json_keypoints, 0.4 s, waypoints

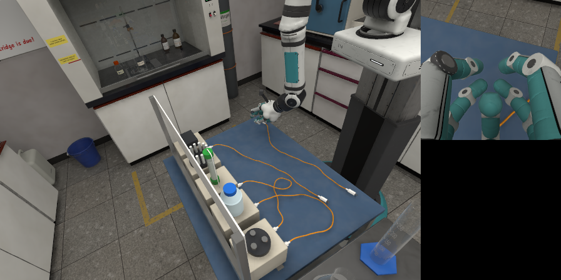R 495 -125 95, 44 -58 -69, -76 17 -63, 25, tips 0 -28 146, 27 -9 147, 7 9 146, 12 -17 93, -12 -4 146. Base. Camera 799 718 775, -4 -75 -66, -96 20 -18
{"arm": {"points": [441.2, -56.3, 177.5, 511.4, -129.1, 109.2, 477.6, -121.7, 81.1], "thumb": [0.0, -28.4, 146.4], "index": [27.2, -8.6, 146.9], "middle": [6.8, 9.5, 146.4], "ring": [12.1, -16.9, 93.1], "little": [-11.7, -4.1, 146.5]}, "base": [0.0, 0.0, 0.000]}

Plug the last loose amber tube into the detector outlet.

{"arm": {"points": [411.4, -46.3, 150.6, 457.4, -141.5, 89.6, 425.5, -127.6, 60.7], "thumb": [0.0, -28.0, 146.3], "index": [27.1, -8.8, 146.0], "middle": [7.0, 9.6, 146.8], "ring": [11.7, -16.7, 93.4], "little": [-11.8, -4.2, 146.5]}, "base": [-0.2, 0.9, 0.000]}
